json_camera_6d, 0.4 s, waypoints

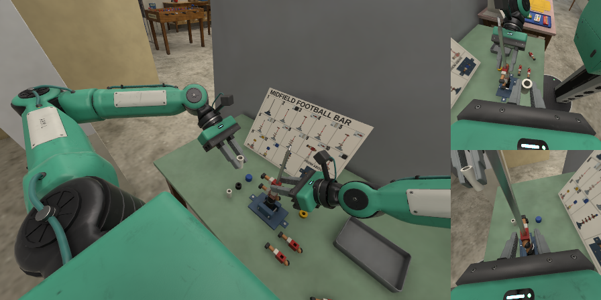R 163 104 523, -56 2 83, 72 -48 50, 36. L 39 32 479, 58 81 0, -69 50 -52, 19. Base. Camera 607, 0 -72 -69
{"right": {"position": [0.163, 0.104, 0.523], "rotation": [-0.408, -0.876, -0.256, 0.722, -0.481, 0.497], "gripper": 0.036}, "left": {"position": [0.039, 0.032, 0.479], "rotation": [0.423, -0.309, -0.852, -0.693, 0.495, -0.523], "gripper": 0.019}, "base": [0.000, 0.000, 0.000]}

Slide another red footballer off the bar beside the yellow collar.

{"right": {"position": [0.159, 0.101, 0.526], "rotation": [-0.406, -0.877, -0.258, 0.723, -0.481, 0.497], "gripper": 0.017}, "left": {"position": [0.008, 0.099, 0.545], "rotation": [0.427, -0.304, -0.852, -0.693, 0.495, -0.524], "gripper": 0.015}, "base": [0.000, 0.000, 0.001]}
